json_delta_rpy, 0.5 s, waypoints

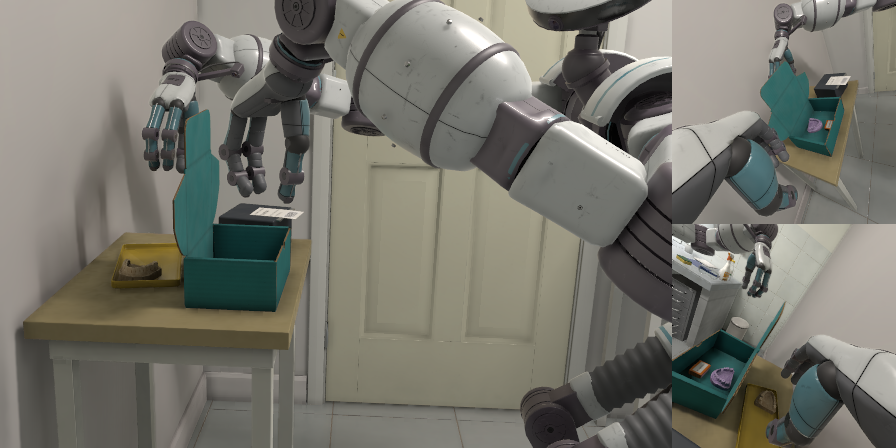R 881 13 186, 2 23 -97, 10 97 23, 72, tips 21 12 153, 30 104 155, 6 104 155. L 660 371 227, -1 -1 -100, -76 66 1, 40, tips 21 -28 153, 30 -88 154, 6 -88 154. Base. Camera 531 1334 431, 4 -97 -25, -100 -5 3

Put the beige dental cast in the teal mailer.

{"right": {"position": {"x": 34.0, "y": 111.8, "z": -132.9}, "rotation": {"roll": -5.3, "pitch": 0.3, "yaw": 5.5}, "thumb": {"thumb_x": 0.0, "thumb_y": -0.1, "thumb_z": 0.0}, "index": {"index_x": 0.0, "index_y": 0.2, "index_z": 0.0}, "middle": {"middle_x": 0.0, "middle_y": 0.2, "middle_z": 0.0}}, "left": {"position": {"x": -0.1, "y": 0.1, "z": -0.1}, "rotation": {"roll": -0.1, "pitch": 0.0, "yaw": 0.0}, "thumb": {"thumb_x": 0.2, "thumb_y": 0.1, "thumb_z": 0.0}, "index": {"index_x": 0.0, "index_y": -0.1, "index_z": 0.0}, "middle": {"middle_x": 0.0, "middle_y": -0.1, "middle_z": 0.1}}, "base": {"forward": 0.1, "left": -0.1, "turn_left": 0.0}}
